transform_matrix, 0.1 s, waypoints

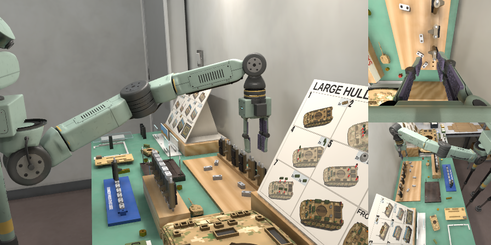R 880 -57 958, -1 -1 -100, 100 -1 -1, 36. Base. Camera 422 -1002 1275, 24 95 -22, 96 -26 -6
matrix: 0.013 1.000 -0.011 0.880 1.000 -0.013 -0.005 -0.057 -0.005 -0.011 -1.000 0.958; gripper: 0.036
base: 0.000 0.000 0.000

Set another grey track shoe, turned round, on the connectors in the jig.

matrix: 0.018 1.000 0.003 0.896 1.000 -0.018 0.000 -0.065 0.000 0.003 -1.000 0.938
base: 0.001 -0.001 0.000
